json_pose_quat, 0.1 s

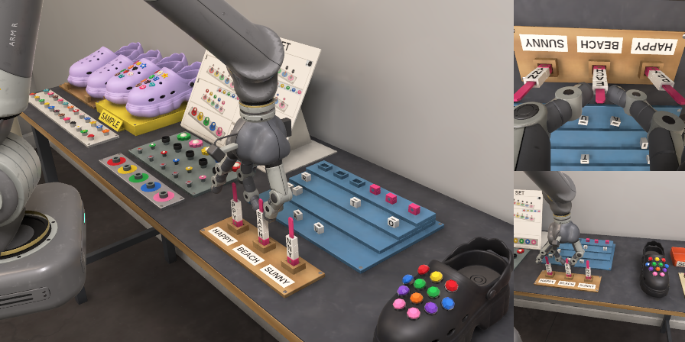R 480 51 88, -1 1 -100, -37 93 1, 14, tips 0 -19 176, 30 111 167, 0 18 178, -30 111 168. Base. Camera 277 -920 666, 18 87 -45, 97 -23 -7
{"arm": {"position": [0.480, 0.051, 0.088], "rotation": [0.004, 0.188, -0.982, -0.007], "gripper": 0.014, "thumb": [0.000, -0.019, 0.176], "index": [0.030, 0.111, 0.167], "middle": [0.000, 0.018, 0.178], "ring": [-0.030, 0.111, 0.168]}, "base": [0.000, 0.000, 0.000]}

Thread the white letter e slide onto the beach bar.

{"arm": {"gripper": 0.011, "thumb": [0.000, -0.018, 0.175], "index": [0.030, 0.111, 0.168], "middle": [0.000, 0.017, 0.177], "ring": [-0.030, 0.113, 0.167]}}
